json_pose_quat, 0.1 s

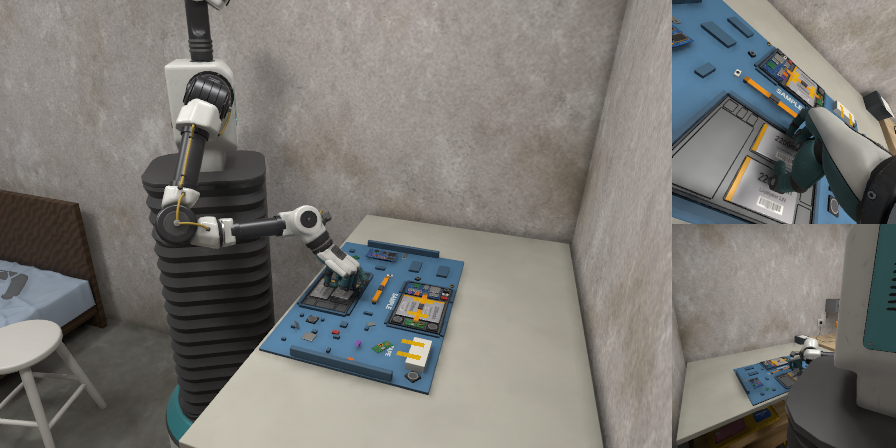R 330 -400 19, 0 0 -100, 86 -51 0, 27, tips 16 18 107, 17 76 108, 6 45 63, -11 43 56, -22 42 50. Base. Camera 129 -1439 682, 15 90 -40, 99 -17 0
{"arm": {"position": [0.330, -0.400, 0.019], "rotation": [0.000, -0.868, -0.497, -0.002], "gripper": 0.027, "thumb": [0.016, 0.018, 0.107], "index": [0.017, 0.076, 0.108], "middle": [0.006, 0.045, 0.063], "ring": [-0.011, 0.043, 0.056], "little": [-0.022, 0.042, 0.050]}, "base": [0.000, 0.000, 0.000]}

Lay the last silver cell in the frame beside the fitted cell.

{"arm": {"position": [0.330, -0.400, 0.012], "rotation": [0.000, -0.868, -0.496, -0.002], "gripper": 0.012, "thumb": [0.016, 0.023, 0.106], "index": [0.017, 0.071, 0.107], "ring": [-0.011, 0.044, 0.055]}}
